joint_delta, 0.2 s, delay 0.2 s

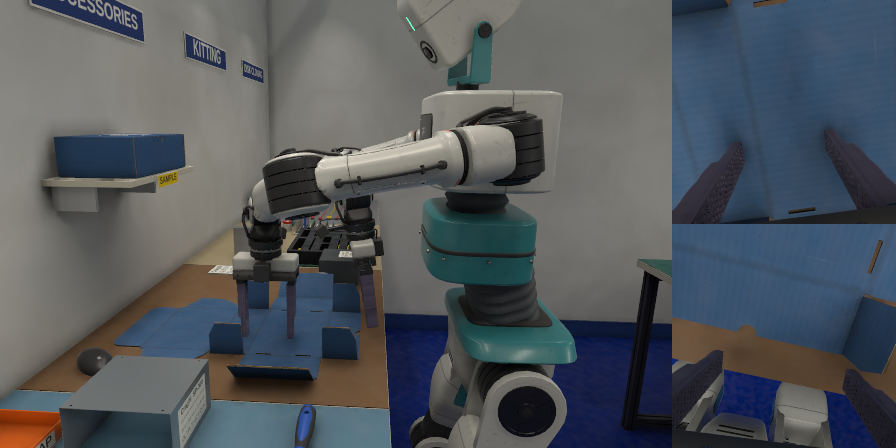R joints 74 21 -100 123 77 -84 98, 243 -44 41, -14 -2 -99, 8 -100 0, 128. L joints 81 15 -103 84 83 -74 -19, 457 34 15, 0 0 -100, -100 1 0, 85. Torso joints 388. Base. Camera 244 946 449, 8 -97 -21, -100 -8 1

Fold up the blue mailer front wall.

R522505517495514489475500 L489497494491494511499501 T499 B500500500
